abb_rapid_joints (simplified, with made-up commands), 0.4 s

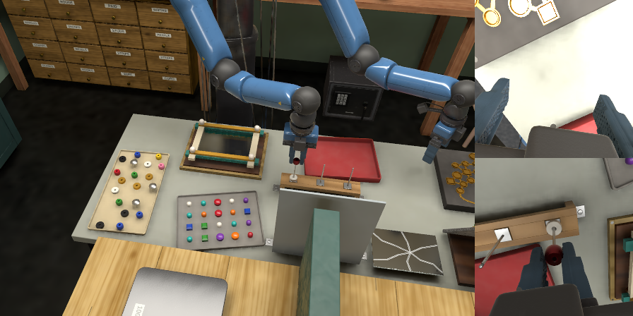R joints -35 30 81 0 -111 54, 524 83 154, 0 0 -100, -32 -95 0, 20. L joints 35 34 71 1 -104 0, 548 529 137, 0 0 -100, 57 -82 0, 94. Torso joints 794. Base. Camera 1338 -244 1078, -67 12 -73, 17 99 0
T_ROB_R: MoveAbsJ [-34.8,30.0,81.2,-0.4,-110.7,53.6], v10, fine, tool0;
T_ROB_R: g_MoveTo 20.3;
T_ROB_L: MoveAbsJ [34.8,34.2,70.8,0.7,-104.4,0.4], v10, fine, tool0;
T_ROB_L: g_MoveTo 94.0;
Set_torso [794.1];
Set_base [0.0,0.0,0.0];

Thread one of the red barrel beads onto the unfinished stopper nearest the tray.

T_ROB_R: MoveAbsJ [-34.8,28.5,75.0,-0.3,-102.9,53.6], v150, fine, tool0;
T_ROB_R: g_MoveTo 10.4;
Set_base [0.1,0.0,0.0];
